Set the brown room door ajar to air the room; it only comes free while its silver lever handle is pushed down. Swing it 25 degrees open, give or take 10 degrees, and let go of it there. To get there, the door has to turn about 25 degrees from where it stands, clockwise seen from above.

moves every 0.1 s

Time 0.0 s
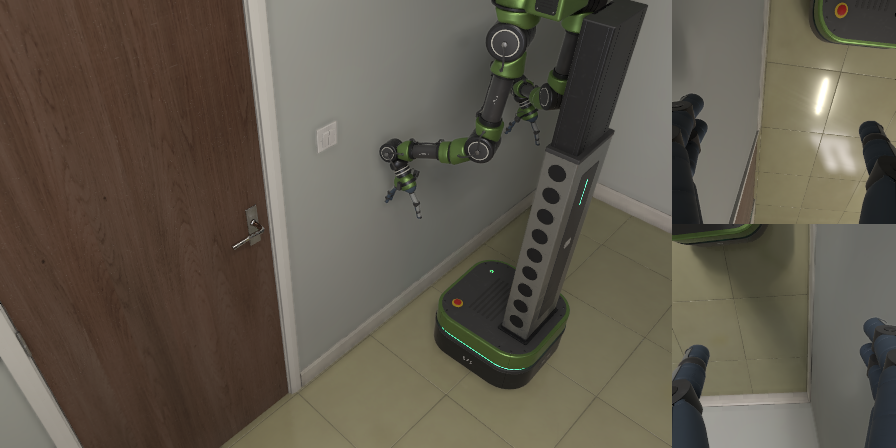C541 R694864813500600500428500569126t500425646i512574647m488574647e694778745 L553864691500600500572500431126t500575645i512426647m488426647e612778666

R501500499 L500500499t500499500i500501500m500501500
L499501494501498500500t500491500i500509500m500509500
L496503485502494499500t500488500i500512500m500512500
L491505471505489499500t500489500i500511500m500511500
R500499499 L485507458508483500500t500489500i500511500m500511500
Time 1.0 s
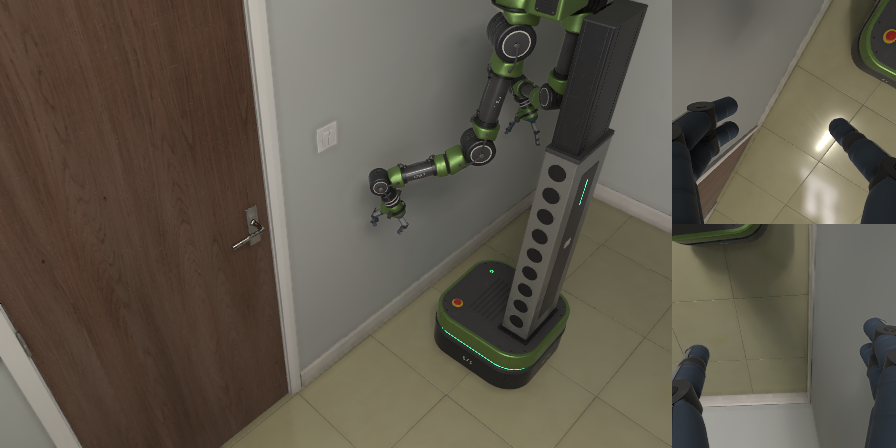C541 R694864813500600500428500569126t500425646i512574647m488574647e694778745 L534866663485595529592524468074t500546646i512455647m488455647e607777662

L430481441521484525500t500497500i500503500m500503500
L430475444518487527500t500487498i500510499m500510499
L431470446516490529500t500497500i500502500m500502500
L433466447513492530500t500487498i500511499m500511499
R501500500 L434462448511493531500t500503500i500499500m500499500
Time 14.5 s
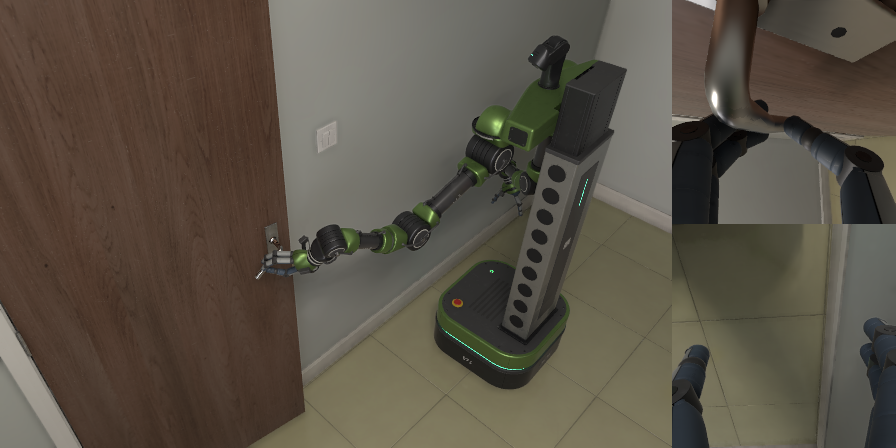C541 R694964813500600500428500569126t500425646i512574647m488574647e694878746 L440822565404528504528594519008t500506642i512480646m488482646e550823610

L523487443489502513500t500481489i500521492m500520492
L522486444489502514500t500483490i500519493m500519493
L520486446490502514500
L518486449491502514500
L517486454492502513500t500483490m500519492
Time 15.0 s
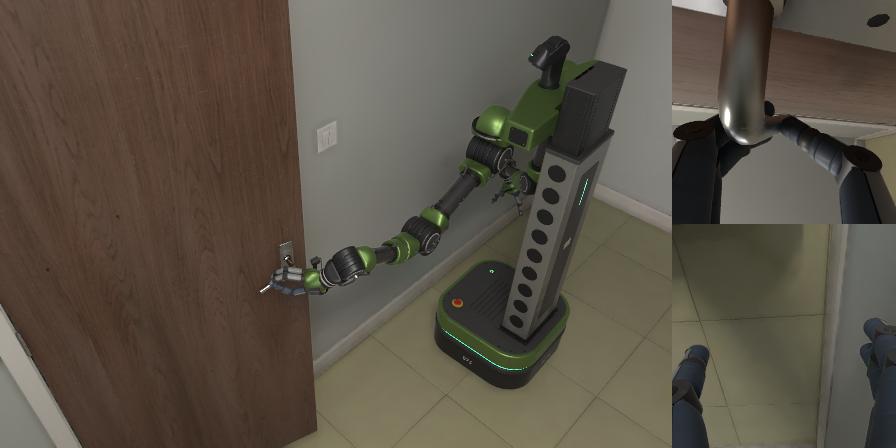C541 R694964813500600500428500569126t500425646i512574647m488574647e694878746 L446817546401513505513599507005t500506641i512484645m488483646e557820600

L515487458493501512500t500482490i500516494
L513488464495501510500
L511489470496501508500
L509491478497500506500
L507492485498500504500t500486492i500511496m500515494
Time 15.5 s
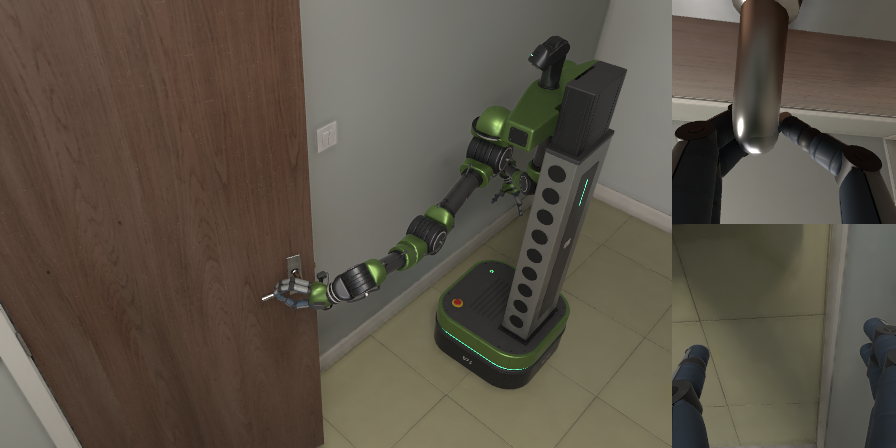C541 R694964813500600500428500569126t500425646i512574647m488574647e694878746 L451814532400500507500600501005t500506642i512485645m488484646e561813594

L505493492498500503500t500495498i500504499m500505499
L504493496t500501500i500499500m500499500
L503495498t500502500i500497500m500498500
Lt500502500i500496500m500497500
Lt500503500i500496500m500496500
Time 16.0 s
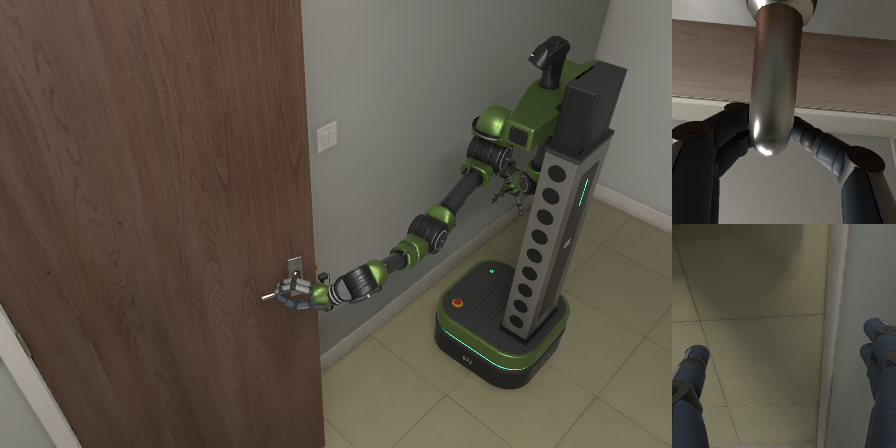C541 R694964813500600500428500569126t500425646i512574647m488574647e694878746 L451812531400498507498600499011t500509643i512481645m488480646e561811593

Lt500503500
Li500497500m500498499
hold
Li500499500
Lt500507501i500501500m500501500
L501498501t500508502i500502501m500502501
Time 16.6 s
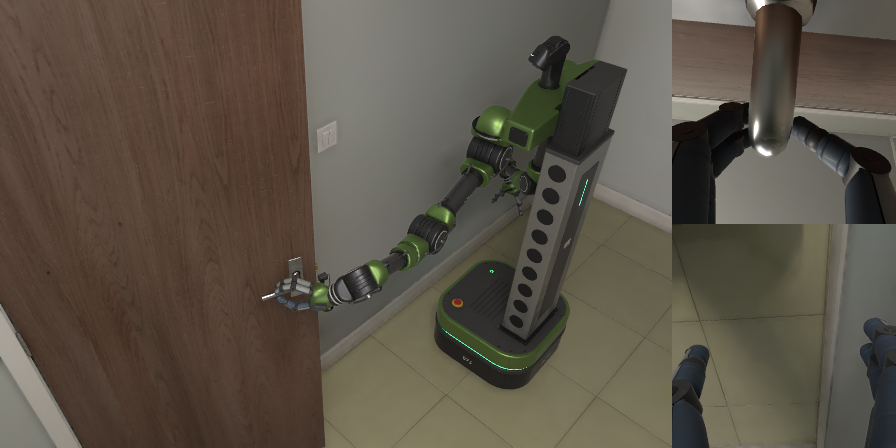C541 R694964813500600500428500569126t500425646i512574647m488574647e694878746 L451812530400498507498600499019t500515643i512479645m488478645e561811593

Lt500508502i500501501
Lt500505502m500501501
Lt500503501
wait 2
L507498500t500509500i500492500m500492500
L513498499t500517500i500483500m500483500
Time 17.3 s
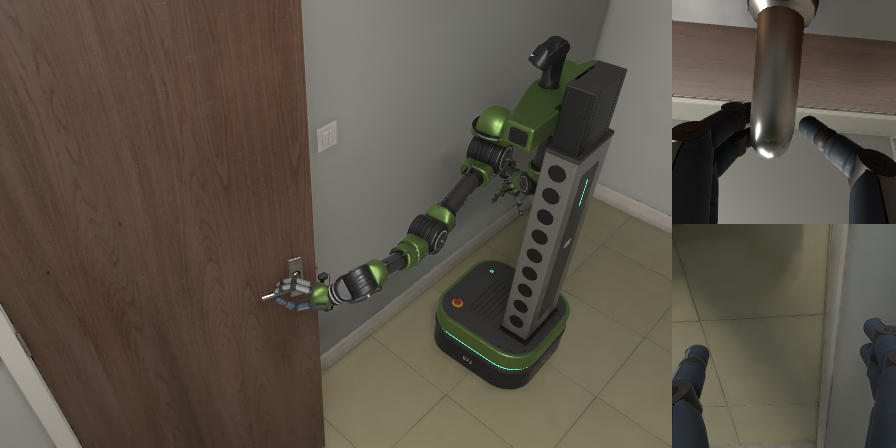C541 R694964813500600500428500569126t500425646i512574647m488574647e694878746 L452812531400498507498600499028t500523645i512478646m488478647e561812593

L522497497t500518500i500482500m500482500
L530496496
L538495494
L545495493m500498500
L550495492
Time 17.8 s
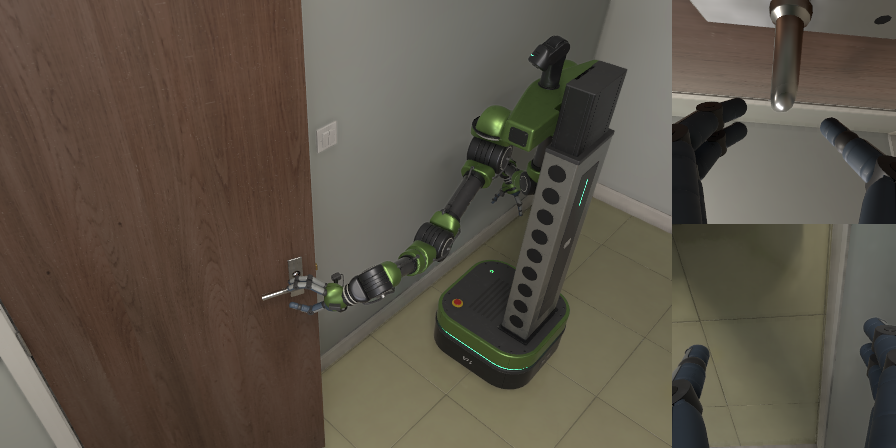C541 R694964813500600500428500569126t500425646i512574647m488574647e694878746 L463811529400498506498600499063t500540645i512461646m488461647e567820592

L551495493
L546495494
L537496495
L523497497
hold
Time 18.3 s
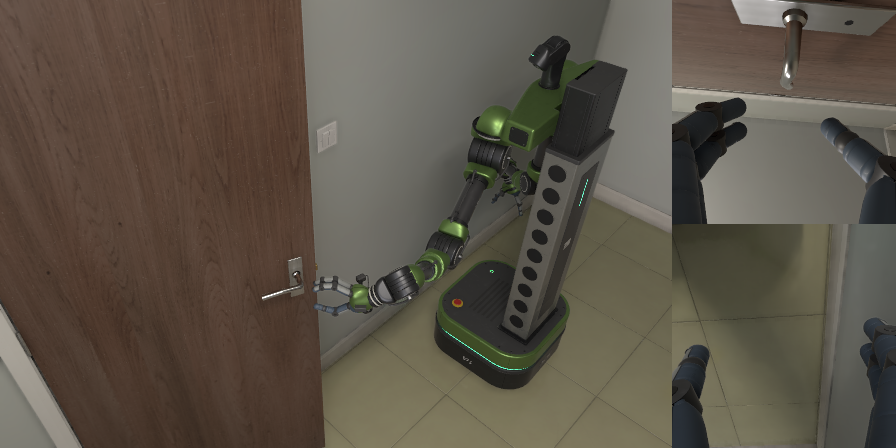C541 R694964813500600500428500569126t500425646i512574647m488574647e694878746 L479809526400498507498600499063t500541645i512461646m488461647e575828591

L505499500
hold
hold
hold
hold
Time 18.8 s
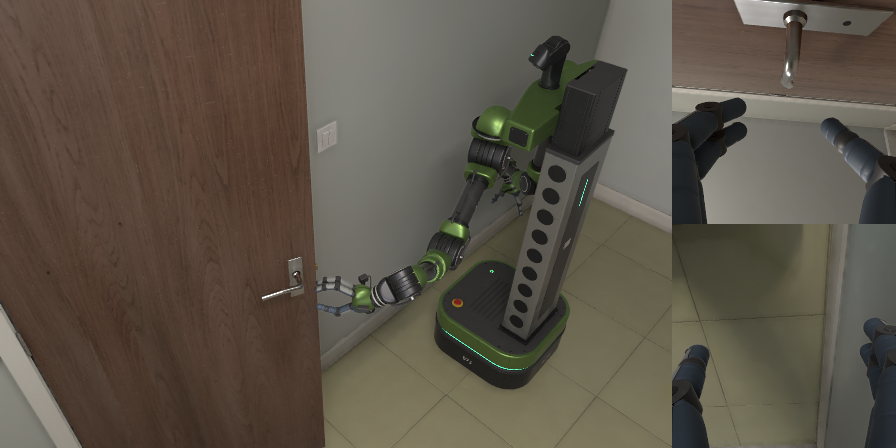C541 R694964813500600500428500569126t500425646i512574647m488574647e694878746 L480809526400498507498600499063t500541645i512461646m488461647e576828591

hold
hold
hold
hold
hold
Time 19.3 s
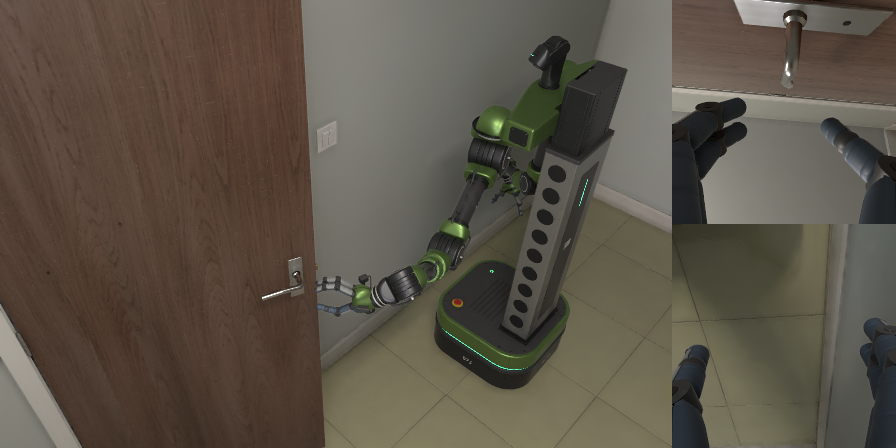C541 R694964813500600500428500569126t500425646i512574647m488574647e694878746 L480809526400498507498600499063t500541645i512461646m488461647e576828591

done
